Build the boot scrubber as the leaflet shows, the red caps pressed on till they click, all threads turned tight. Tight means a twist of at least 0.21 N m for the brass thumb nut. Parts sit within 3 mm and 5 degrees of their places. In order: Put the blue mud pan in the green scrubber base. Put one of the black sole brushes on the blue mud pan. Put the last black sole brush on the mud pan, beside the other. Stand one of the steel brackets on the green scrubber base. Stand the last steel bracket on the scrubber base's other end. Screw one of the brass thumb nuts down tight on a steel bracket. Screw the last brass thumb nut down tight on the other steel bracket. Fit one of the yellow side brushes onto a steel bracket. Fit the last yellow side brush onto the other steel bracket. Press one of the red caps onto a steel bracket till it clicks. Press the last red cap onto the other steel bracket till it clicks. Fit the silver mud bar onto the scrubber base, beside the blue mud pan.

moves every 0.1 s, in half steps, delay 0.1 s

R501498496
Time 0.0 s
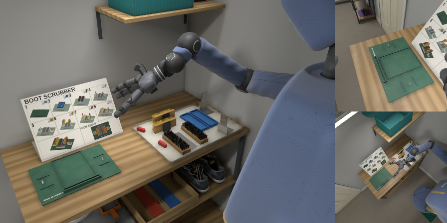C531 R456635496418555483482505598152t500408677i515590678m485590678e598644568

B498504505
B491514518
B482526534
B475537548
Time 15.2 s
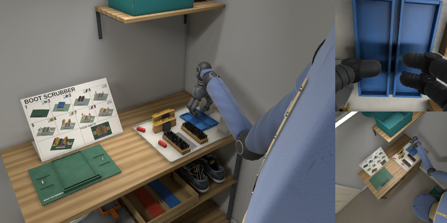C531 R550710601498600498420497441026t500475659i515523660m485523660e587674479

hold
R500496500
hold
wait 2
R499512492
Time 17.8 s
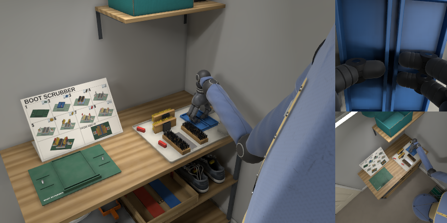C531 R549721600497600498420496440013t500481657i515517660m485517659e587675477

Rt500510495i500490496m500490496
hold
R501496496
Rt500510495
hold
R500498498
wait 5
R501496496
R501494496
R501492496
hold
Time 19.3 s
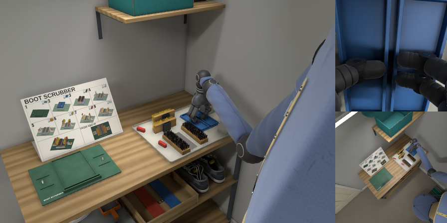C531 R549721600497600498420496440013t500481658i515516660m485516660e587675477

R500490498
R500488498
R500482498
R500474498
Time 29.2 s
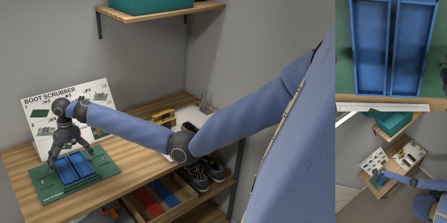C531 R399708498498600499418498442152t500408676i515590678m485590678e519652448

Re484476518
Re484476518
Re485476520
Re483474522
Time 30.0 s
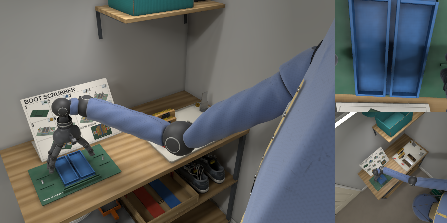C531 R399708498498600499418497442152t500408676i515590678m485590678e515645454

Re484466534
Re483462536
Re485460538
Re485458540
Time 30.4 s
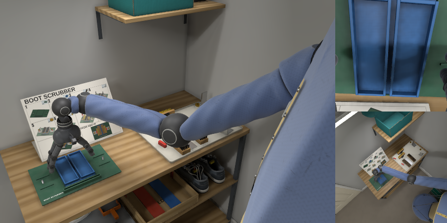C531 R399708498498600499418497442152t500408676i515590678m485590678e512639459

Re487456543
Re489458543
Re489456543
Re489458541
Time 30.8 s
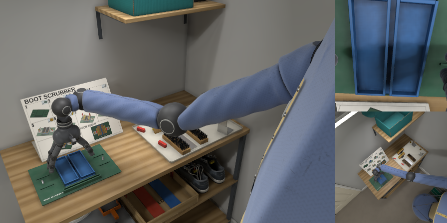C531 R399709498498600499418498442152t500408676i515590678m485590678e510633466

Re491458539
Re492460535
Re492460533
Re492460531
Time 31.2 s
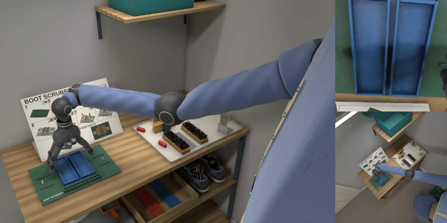C531 R399709498498600499419498442152t500408676i515590678m485590678e509626473

Re493462527
R504494499e493464525
Re491464523
Re490464519
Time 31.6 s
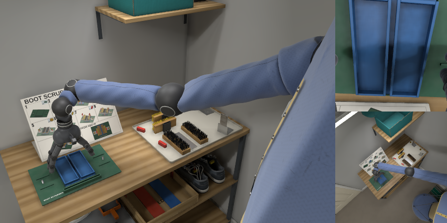C531 R399708498498600499419498442152t500408676i515590678m485590678e509620478

R500494498t500505500i500496500m500496500e490462519
R490480497499502504500t500513500i500488500m500488500e489450527
R488474497501504506500t500512500i500488500e489440537
R498476500499504504500t500510500i500489500m500490499e493434539
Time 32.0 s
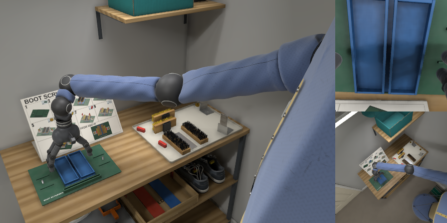C531 R397706498496600499418496443138t500419677i515580678m485579679e509612485

R520490503496504498500t500507500i500489500m500490499e497438536
R524492503494504497500t500506500i500489500m500489500e497456526
R516490502t500506500i500489500m500488500e498478512
R508486499496502499500t500506500i500489500m500488500
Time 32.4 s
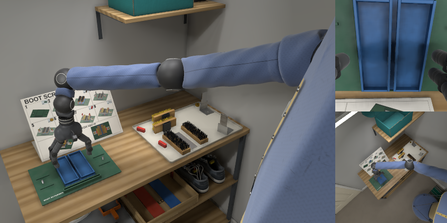C531 R400705498497600497416496445117t500427677i515567678m485567678e511604493

R506482499498504500500t500507500i500489500m500489500
R518482502496512503500t500508500i500489500m500488500
R539484511493524509500t500508500i500489500m500488500
R554488519490532513500t500509500i500488500m500488500
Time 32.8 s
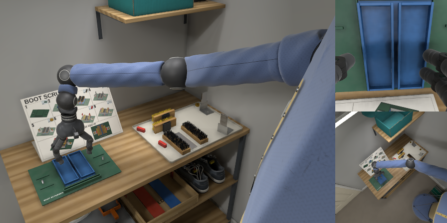C531 R404702500493600495412492454094t500436677i515554678m485553678e518607500

R558492521490534513500t500509500i500488500m500488500
R556492519490534513500t500509500i500489500m500495500
R556492517490534515500t500509500i500495500m500495500
R556494517492536515500t500510500i500496500m500496500
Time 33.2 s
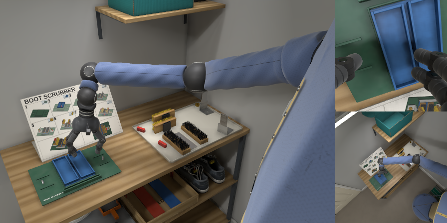C531 R416700505481598492404480479072t500447677i515541678m485543678e540618513

R554494517494536513500t500511500
R554494517495536511500t500502499i500496499m500497499
R554494517493536511500t500508498i500492498m500492498
R556496519493536509500t500503500i500499500m500498500
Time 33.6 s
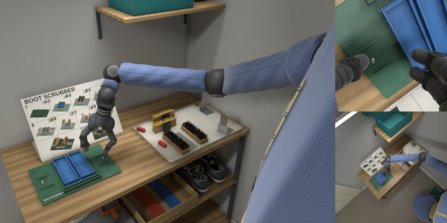C531 R427699509470595494405471506059t500456676i515537677m485538677e561626519

R556496519493536507500t500510499i500495500m500495500
R554494517493536507500t500500501i500504501m500504501
R556496517495538505500
R556496519493538505500
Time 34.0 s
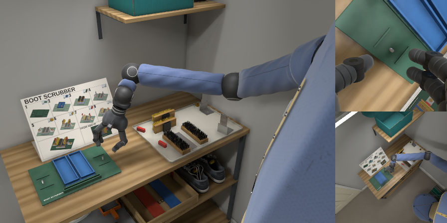C531 R439699514464593499412467533055t500460677i515537678m485538678e577631523

R554496519493536505500t500499500
R554498519492536503500
R552498517492536503500i500501500
R552498519492536503500
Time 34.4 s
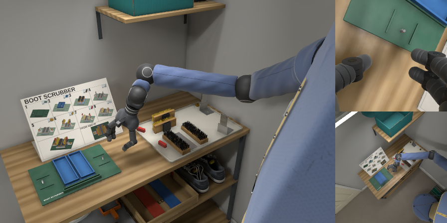C531 R451699519462592504426467558057t500459677i515539678m485539678e591634524

R552496517489536505500
R554498517489538505500
R552498517491536505500
R552498517491536505500
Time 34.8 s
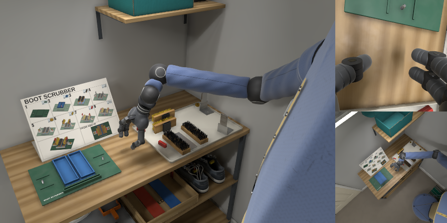C531 R462699523460591508446470578058t500459677i515539678m485539678e604636524

R552496517491536505500
R552498519491536507500
R552496519493536507500
R554498517493536507500
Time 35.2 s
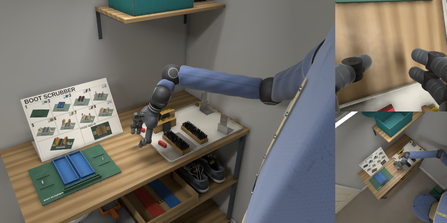C531 R474698528458590513471474592058t500459677i515539678m485539678e617636524

R552498517493536509500e567494498
R552498517495536509500
R552496517495538509500
R553498515495538511500
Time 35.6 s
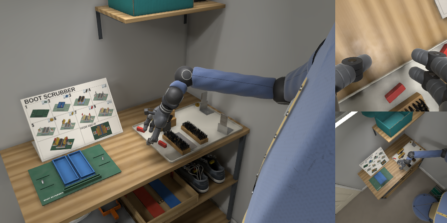C531 R485699532457588520499478597058t500459677i515539678m485539678e631636523

R552496517497536512500
R547498514499532510500
R500496500500500500500
hold
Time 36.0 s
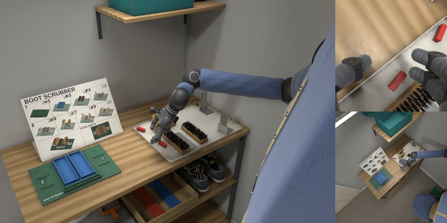C531 R489698533456587523510479597058t500459677i515539678m485539678e636635523

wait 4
R500496498
R497494496500500502500
R487492490499500504500e499512492
R479490487501498506500e496520485
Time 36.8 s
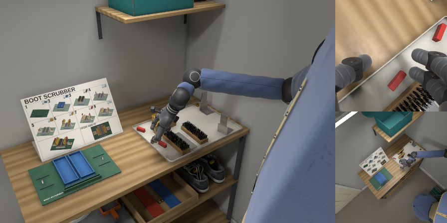C531 R488698533455586523510480597058t500459677i515539678m485539678e636636522

R474486485501498508500e494524483
R466482482499498510500e495530479
R462478481498498512500e493534473
R460476481500498514500e496540467
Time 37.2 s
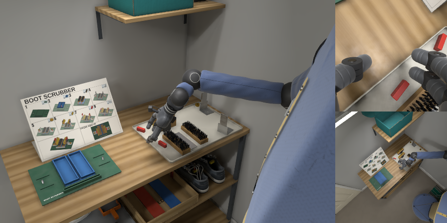C531 R482695530450584521510481598058t500459677i515539678m485539678e634642518

R460472481500498516500e497542463
R458470483500498518500e497548459
R459466487500500518500e496550453
R463466489500502518500e497554447
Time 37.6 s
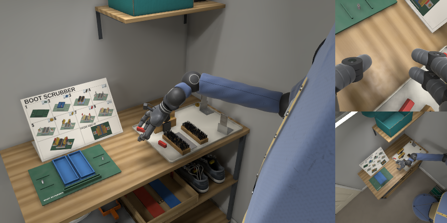C531 R473690527440578520511483598058t500459677i515539678m485539678e632652509

R468464496501504520500e499554441
R475466503501506520500e502558436
R483466510503508521500e503558430
R490468517503510521500e504558424
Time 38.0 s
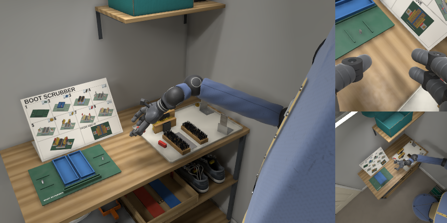C531 R466682528431569522516485598058t500459677i515539678m485539678e631664496

R501472524504512519500e504556418
R512478532502514516500e505554416
R526482537502516514500e507552412
R537490543504518513500e509550410
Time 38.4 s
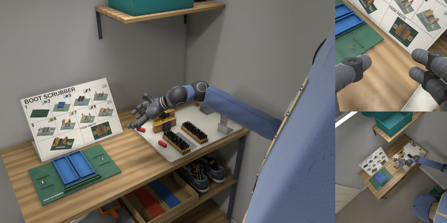C531 R467677534425560529526486596058t500459677i515539678m485539678e631675479

R549496546505522511500e510546406
R558504548503522510500e510542405
R570512549503522508500e510538403
R581520548503524504500e510534405
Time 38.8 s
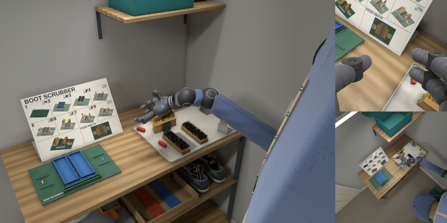C531 R478677545426553540540488591058t500459677i515539678m485539678e633684459

R587524545504524501500e510530408
R593528542504524501500e509526410
R596532538502524498500e509520412
R599534533501524496500e506516418
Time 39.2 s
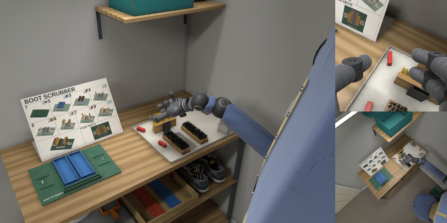C531 R498684556433552553555487583058t500459677i515539678m485539678e635690441

R597536526501522496500e508512424
R596538520501520494500e509510431
R589534515501518494500e506508438
R583532511501516494500e505506444
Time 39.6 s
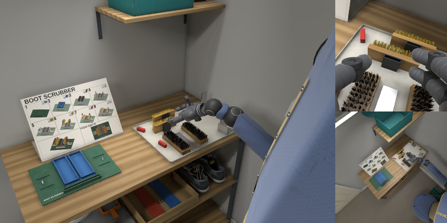C531 R519692562443554562566485574058t500459677i515539678m485539678e637692425

R574526507501514494500e504504452
R564522504501512494500e503502460
R550516500501510496500e500502470
R540512499501508496500e501500478
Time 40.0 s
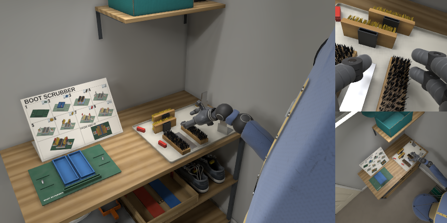C531 R535698564451556566571482568058t500459677i515539678m485539678e638692416

R526508499500506498500e500500488
R512502498e499500496
hold
R500496498
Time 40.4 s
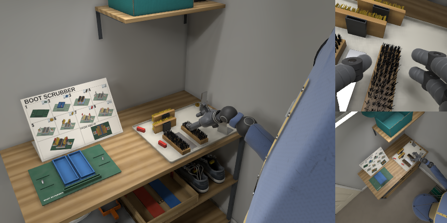C531 R539701564454557568573482565058t500459677i515539678m485539678e638692413

hold
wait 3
R499496496
hold
hold
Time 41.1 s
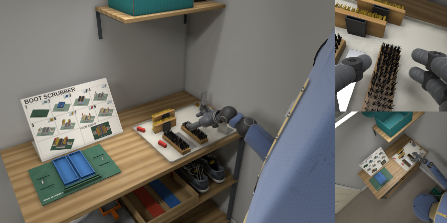C531 R539700564454557568574482565058t500459677i515539678m485539678e638692413

hold
R499518496500500498500
R499540496501500496500
R501548496
R501540496
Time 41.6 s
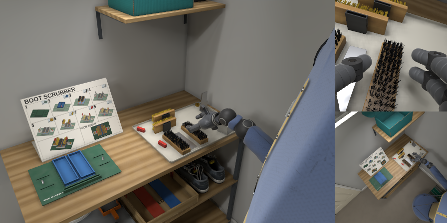C531 R539706564455558568573480565058t500459677i515539678m485539678e638692412

R501522496
hold
hold
hold
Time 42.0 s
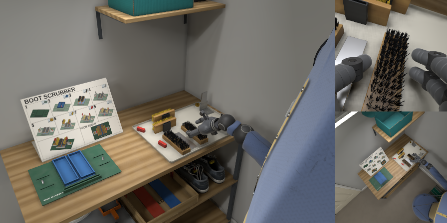C531 R539711564455558568573480565058t500459677i515539678m485539678e638692411

Rt500508500i500492500m500492500
Rt500512500i500488500m500488500
Rt500512500i500488500m500488500
Rt500501500i500499500m500499500
Rt500505498i500497499m500496499
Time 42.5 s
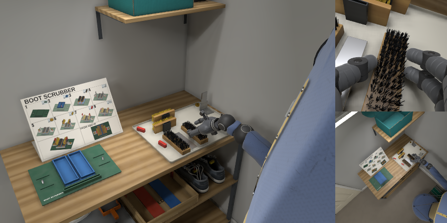C531 R539711564455558568573480565038t500469677i515528678m485531678e638692411

Rt500513495i500492497m500490497
Rt500521492i500485495m500483495
Rt500518494
Rt500518495i500491498m500479494
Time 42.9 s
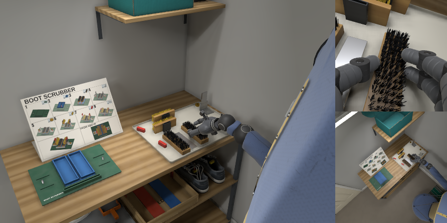C531 R539711564455558568573480565030t500474675i515519675m485532678e638692411

Rt500516495m500477493
Rt500516495m500476493
Ri500498500m500475493
hold
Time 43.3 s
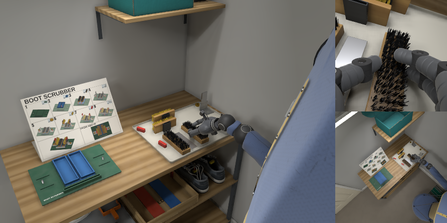C531 R539711564455558568573480565026t500475675i515513673m485533678e638692411

R500482498
R498454498
R487432490e492500515
R468418482e480502516
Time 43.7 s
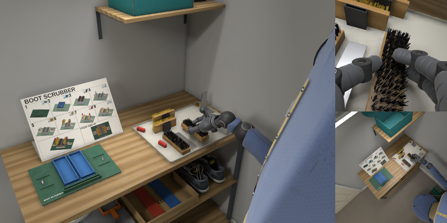C531 R538703564455558568573480565025t500475675i515512673m485533679e637692412

R443428471e466504510
R422456460e459506503
R409478452e456506496
R404488450e456506496
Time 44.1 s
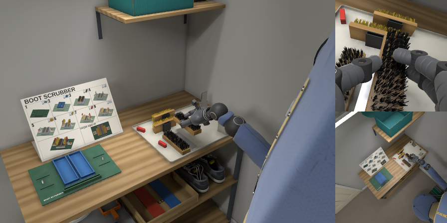C531 R523693556455558568573480565025t500475675i515512673m485533679e629693413

R404492450e456506500
R406494450e453504506
R406496450e449504508
R406494450e445502507
